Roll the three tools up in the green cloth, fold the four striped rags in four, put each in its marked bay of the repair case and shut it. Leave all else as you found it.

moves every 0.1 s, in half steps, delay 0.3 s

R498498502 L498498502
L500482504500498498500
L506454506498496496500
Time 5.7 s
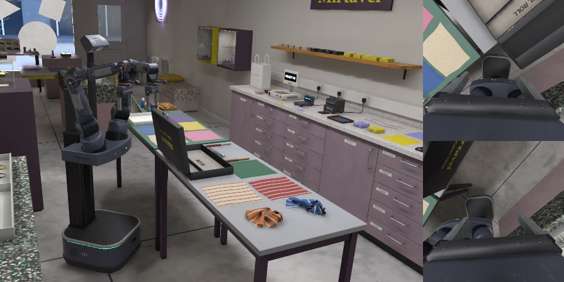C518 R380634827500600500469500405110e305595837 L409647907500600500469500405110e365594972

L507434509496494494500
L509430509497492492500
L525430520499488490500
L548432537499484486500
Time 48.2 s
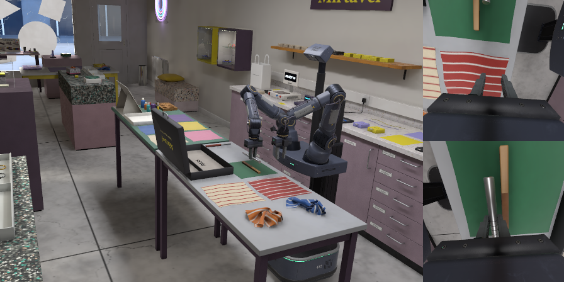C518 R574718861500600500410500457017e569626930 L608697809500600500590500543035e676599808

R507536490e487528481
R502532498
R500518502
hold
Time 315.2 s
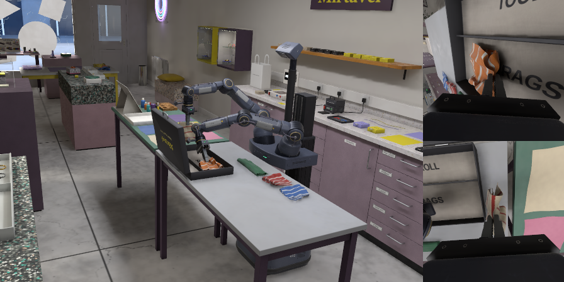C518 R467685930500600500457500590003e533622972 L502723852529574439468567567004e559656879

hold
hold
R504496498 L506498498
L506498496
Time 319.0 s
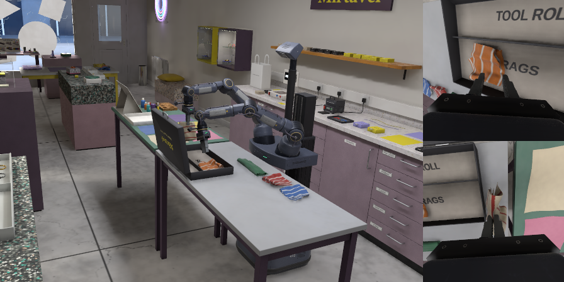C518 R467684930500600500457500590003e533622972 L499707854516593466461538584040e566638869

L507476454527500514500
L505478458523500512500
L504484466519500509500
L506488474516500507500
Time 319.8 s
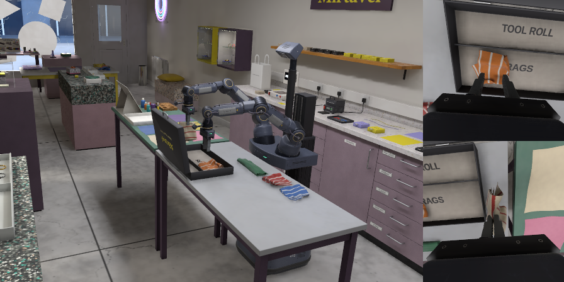C518 R467684930500600500457500590003e533622972 L500698839500600500457500590040e578628846

hold
hold
hold
hold
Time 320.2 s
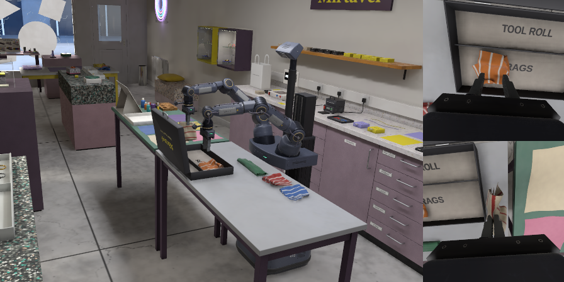C518 R467684930500600500457500590003e533622972 L500698839500600500457500590040e578628846

hold
R507500488504500502500 L507498492500508500500
R514502477510500505500 L511498487500516500500
R519504463516500507500 L515498479500526500500
R521506457517500509500 L518498477500532500500e514500475
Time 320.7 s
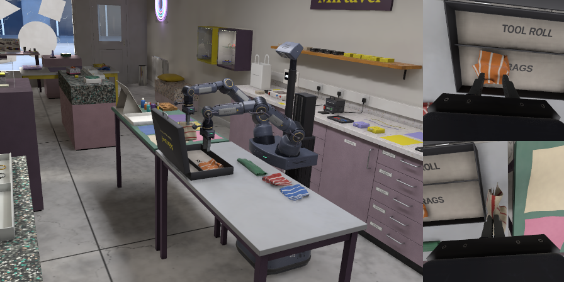C518 R467684930500600500457500590003e533622972 L500698839500600500457500590040e578628846

R523506455519500511500 L520498473500532502500e514498473
R523506455521500511500 L520498473500532500500
R523508455521500509500 L520498475500534500500
R521512457521500509500e498514446 L518498477500534500500
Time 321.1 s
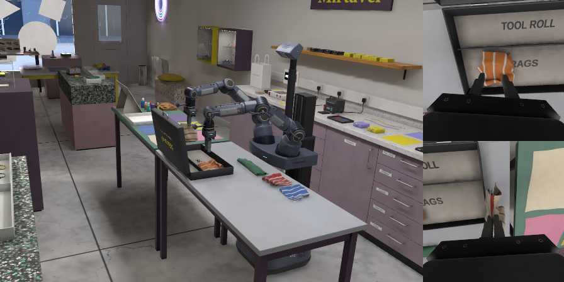C518 R470686923496599510457489590003e534620966 L503698835500600500473501596040e580628842

R519516459523500512500 L518500475500532500500
R519520461527500514500 L520500475500534500500
R516524467529500514500 L520498475500532500500
R516530471529500514500 L518496477500532500500
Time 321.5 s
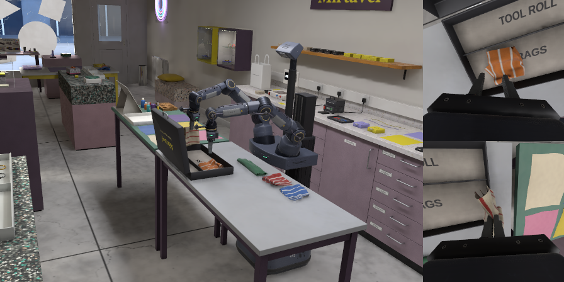C518 R474688913488596525459473587003e534621956 L506698830500600500498500600040e584627838

R514534473529500514500 L518498477500534500500
R514536475527500514500 L518500477500534500500
R514538475525500514500 L518500475500532500500
R514540475521500511500 L518498475500532500500
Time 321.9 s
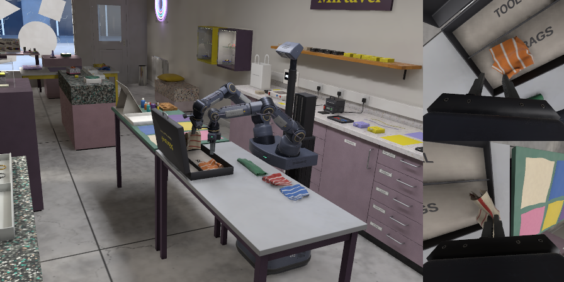C518 R477693906480587544462451579003e535625942 L510698824500600500522500598040e587626834

R514538473517500509500 L518498475500532500500
R516538473512500507500 L518498477500534500500
R518538469508500505500 L520498477500534500500
R518540469 L520498477498534500500
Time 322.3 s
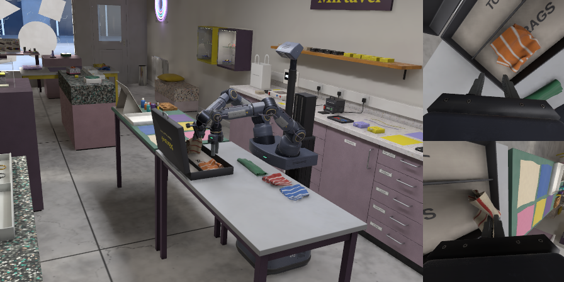C518 R480701900472576559468435569003e537632928 L513698819500600500545500589040e590626831

R518538467 L518498477498532500500
R518538465 L518498477500534500500
R518538465496498498500 L518498477500534500500
R521538463 L518498477500532500500
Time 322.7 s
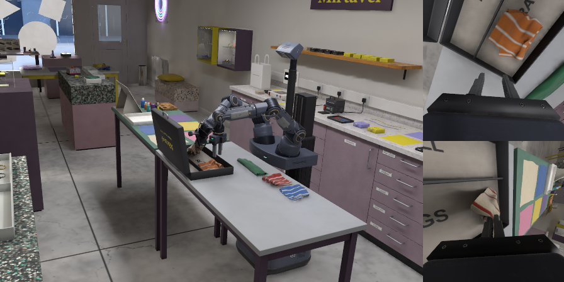C518 R483710893470571564470429564003e538640919 L516698813500600500566500576040e593626828

R518532469494500498500 L515498481500528500500
R516528473 L513498483500526500500
R511522479496500498500 L511498487500522500500
R511516485 L509498491500516500500
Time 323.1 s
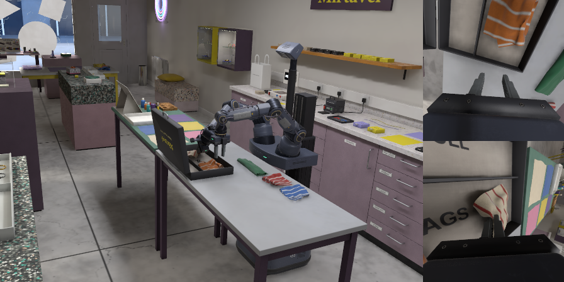C518 R486718885470572563469431565003e539648913 L520698808500600500582500557040e596626825

R507508492498500500500 L506498496
hold
hold
hold
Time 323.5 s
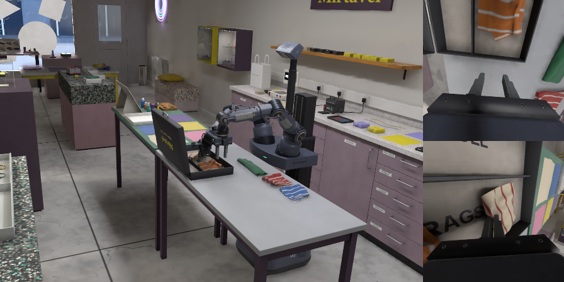C518 R489723880472574561468433567003e541653910 L522698805500600500590500543040e597626823

hold
hold
R500498506 L500498506
hold
R500498506
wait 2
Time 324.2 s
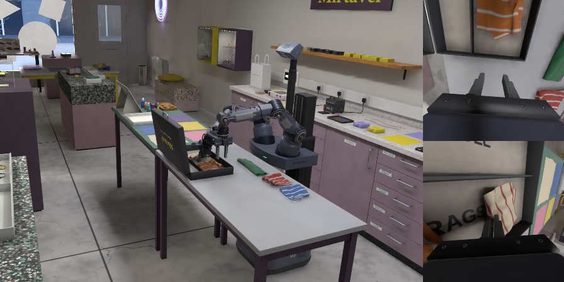C518 R489724880471574561468433567003e541653909 L522698804500600500590500543040e598626823

R502498502500500500527
hold
hold
hold
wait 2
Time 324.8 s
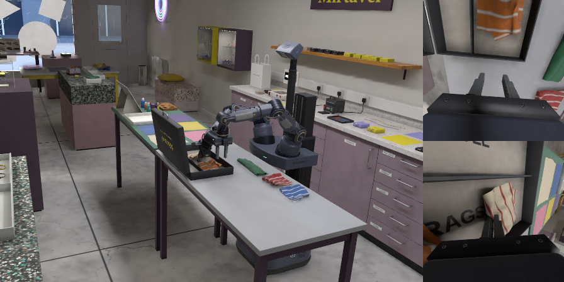C518 R489724880472574561468433567003e541653910 L522698805500600500590500543040e597626823

hold
hold
R507484490494500498500
R511468479490500495500e500492506
R511454479481500491500
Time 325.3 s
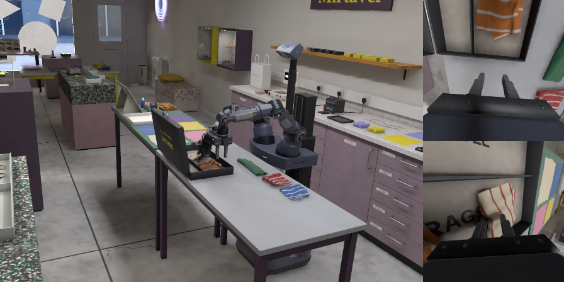C518 R489724880472574561468433567030e541653910 L522698805500600500590500543040e597626823

R507450486473500486500
R500450496467500486500
R496456506467500484500
R489460511467500484500
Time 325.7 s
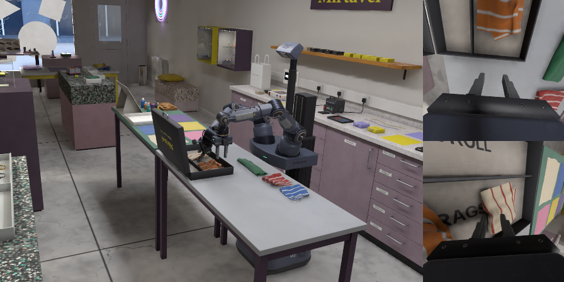C518 R491718876474579555466439572030e540650911 L522698805500600500590500543040e597626823

R485462513467500484500
R479462517465500484500
R475464518467500484500
R471466520471500486500
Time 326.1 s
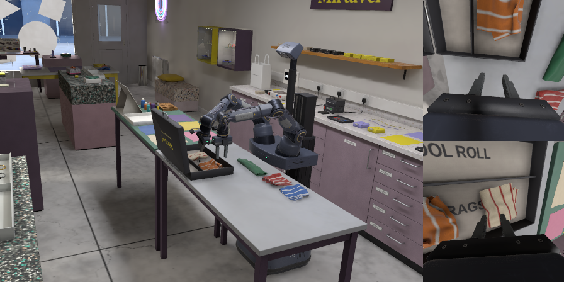C518 R490709876484592535460462583030e536639924 L522698805500600500590500543040e597626823

R473472518475500488500
R475476516479502491500
R481484513484502493500
R491490507490500495500
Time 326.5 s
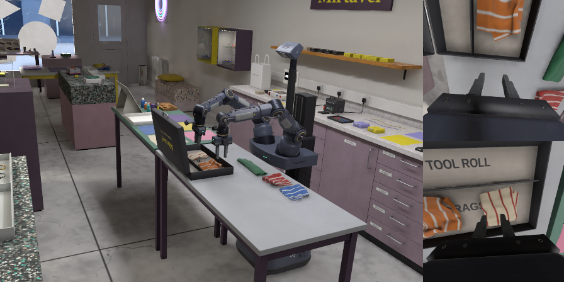C518 R484702879494599512457486589030e531634937 L522698805500600500590500543040e597626823

hold
R502498502 L502498502
hold
L502498502500500500492
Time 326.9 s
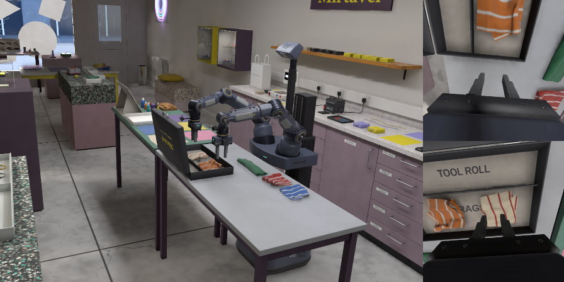C518 R480698882500600500458499591030e529634944 L522698805500600500590500543040e597626823

R504502496500492500500 L499502508
R507504488498482500500 L497506514
R511504483496474502500 L495510520
R511504479494468502500 L492512524500500500492
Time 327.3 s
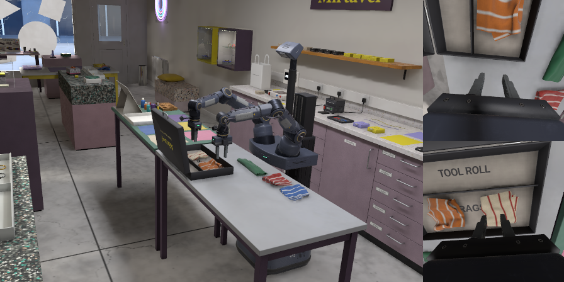C518 R480698882500600500457500590030e529634944 L522698805500600500590500543040e597626823

R512504477494466500500 L492512526
R512508475496466500500 L492512526500500500492
R514508475496468502500 L492512526
R514506475494466502500 L492512526500500502493
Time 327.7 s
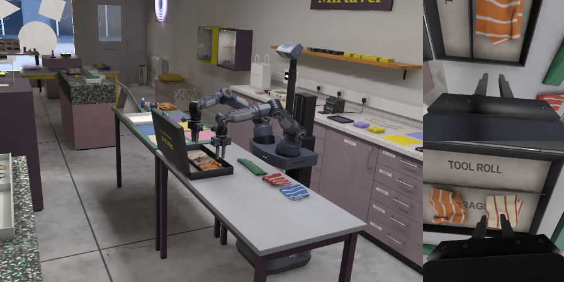C518 R482699878500600497440503580030e528634943 L520701809500600500590500543024e596627824

R514504477494466500500 L490512525
R512506477494466500500e493522489 L492512526e488512501
R514508477494466500500 L492514526
R511508479494468500500 L492514524
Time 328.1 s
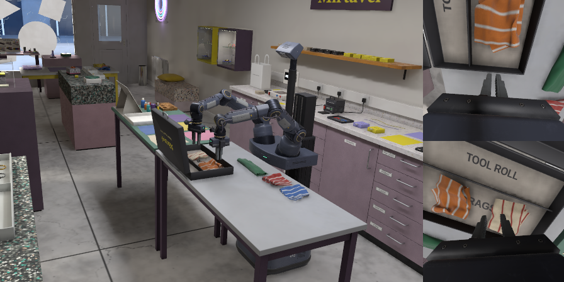C518 R484701872501600493422505562030e528636941 L518704814500600500590500543008e595627825

R512504475494468502500 L492512526
R512506475496466502500 L492512526500500500503
R514508477494466502500 L492514526498500500503
R514512477494468502500 L492518524498500500503
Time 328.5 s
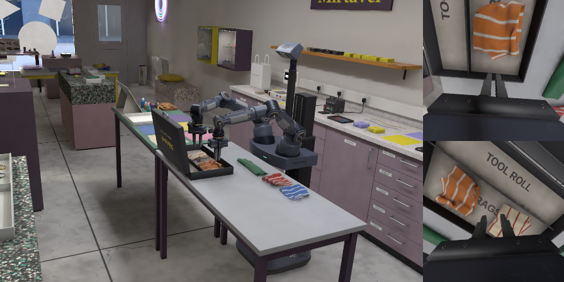C518 R486703867503599490409507541030e527640939 L516707819500600500590500543008e593628826

R511514479494468502500 L495520520500500500503
R514516477492466501500 L497522516500500500496
R514520477490466501500 L497524512
R514524477490468503500 L497526508
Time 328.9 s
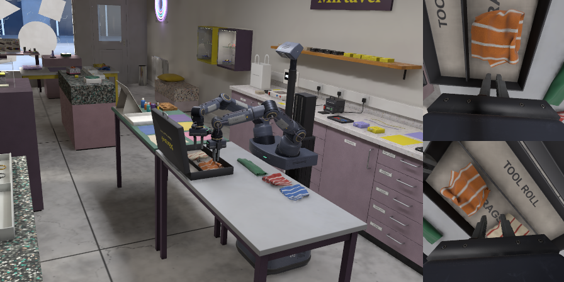C518 R488705861505599487402507518030e527642936 L514710824500600500590500543011e590629827

R514524477492468503500 L500528506
R514524477490468503500 L502528504
R514524477490468503500 L502526502
R513526479490468503500 L502526502
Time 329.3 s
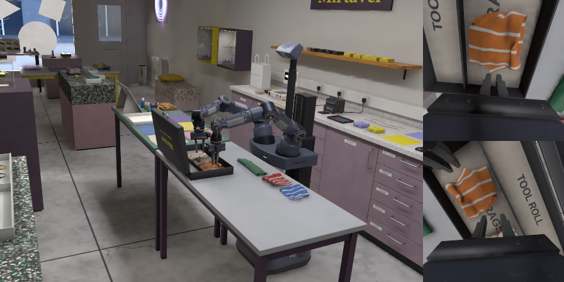C518 R490709857507598483400506496030e526646934 L513715826500600499590500543011e588631828

R514530477490470503500 L500526502
R514536477492472503500 L502528502
R513544481494480502500 L502524502
R511544485496488502500 L502520500
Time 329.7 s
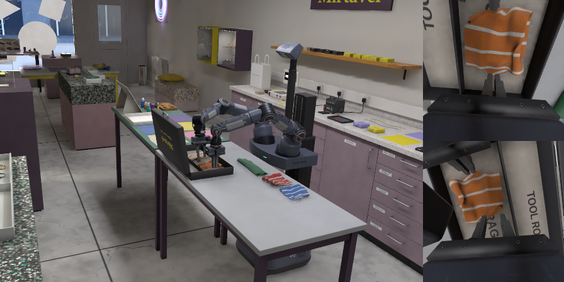C518 R493715851510597477405503469030e525650933 L513722826500600500590500543005e587633827

R505538492e497532492 L502516500
R504528496 L502512502
R502516500 L502506502
L502506502
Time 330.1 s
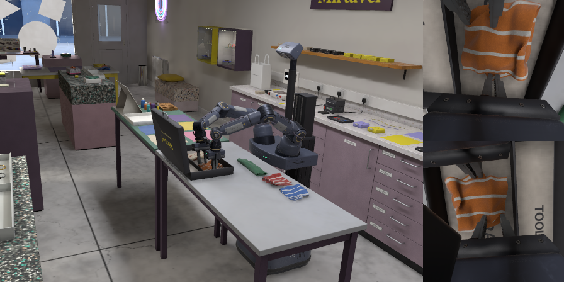C518 R495725847512596475410500457030e525656930 L513727826500600500590500543005e585636827

hold
hold
hold
hold
L496506500500504500500
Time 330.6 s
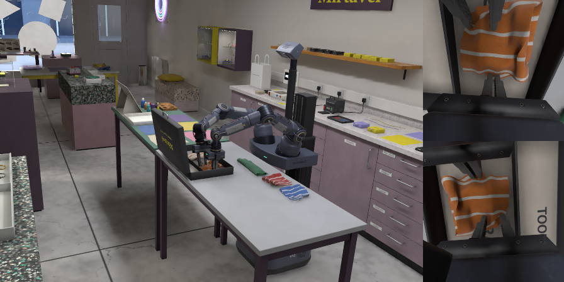C518 R495727846511596475410499457030e524659930 L513728826500600500590501543005e585636827

L488506495500508500500
L480504493500510500500
L475504490500512500500
L473504488500512500500
L473504488500514502500
L473502488500514502500
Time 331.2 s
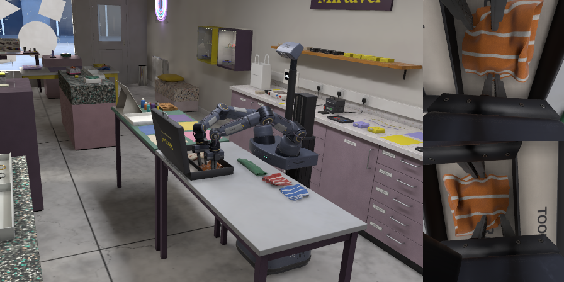C518 R495727846511596475410499457030e525659930 L512728825500600500592500539005e584639827

L473502490498514502500
L474502492498514502500
L480504495500512502500
L484504495500510502500
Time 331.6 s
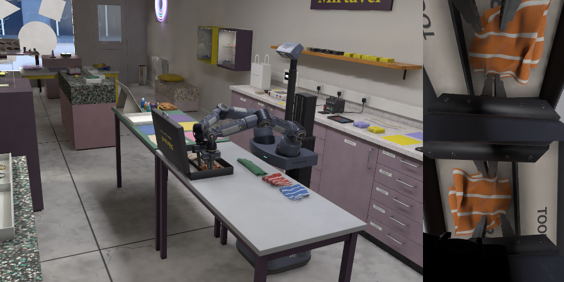C518 R495727846511596475410499457030e525659930 L506728823501600501596499530004e580644828

L488502495500508500500
L490502497
hold
hold
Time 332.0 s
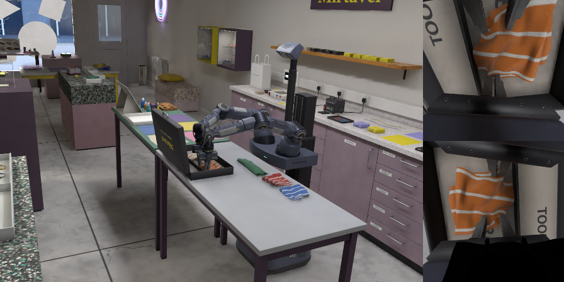C518 R495727846511596475410499457030e525659930 L502728821500600500598500521005e577647829

hold
hold
R499484508 L500478500500498502500
R495464516502502500500 L500454500500494502500
R492446524504510498500 L504438502500482502500
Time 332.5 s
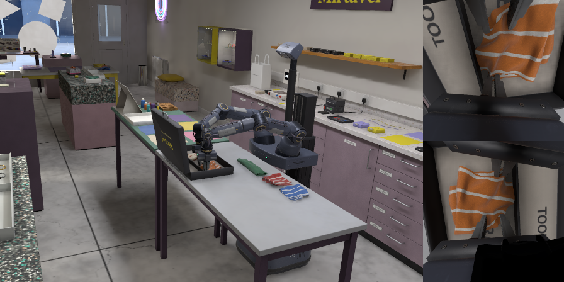C518 R495727846511596475410499457030e525659930 L501728821501600500598499519004e576649830

R492440532506520498500 L508440505498472500500
R490450531508526499500 L510452505498468500500
R490462531510530499500 L510464507500466500500
R492472528510530499500 L510472507502464500500
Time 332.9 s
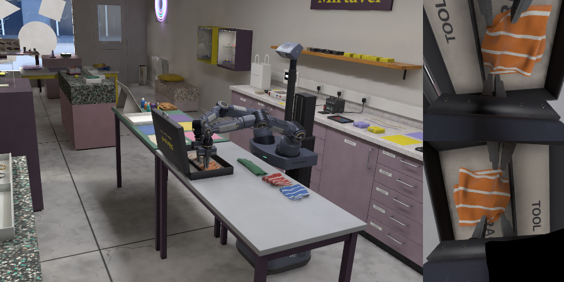C518 R494719849511597476408501462030e524655932 L501719821500600500596500528005e577645830

R492474528510530499500 L510476507500464500500
R492476526510528499500 L508476505500466500500
R492478526508530499500 L508478507500466500500
R494480524508530499500 L508480507500466500500
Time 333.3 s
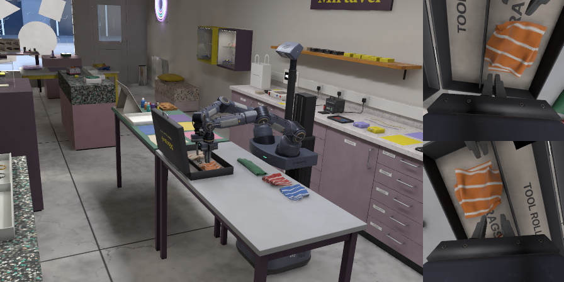C518 R492712855508598480402503479030e525648935 L502712822500600500588500548005e579639832

R495482522508530499500 L508482507500466500500e502494500
R497482520508530499500 L508482507500466500500e502496498
R497484518506530498500 L508484505500466500500
R497484518506530498500e500498502 L508484507500466500500
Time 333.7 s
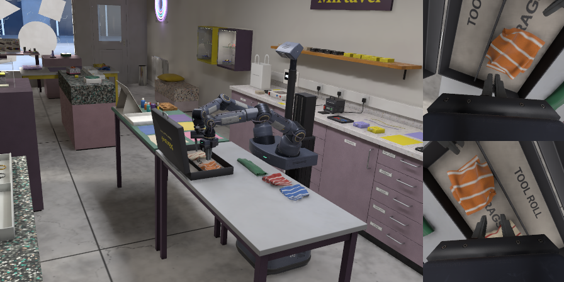C518 R490707860505599486400506504030e526643936 L504707823500600500570500571005e581636833

R497486516506530500500 L508484507500466500500
R497486516506530500500 L505486508500466500500
R499486514504530498500 L505486508500466500500
R499486514504530498500 L505486508500466500500
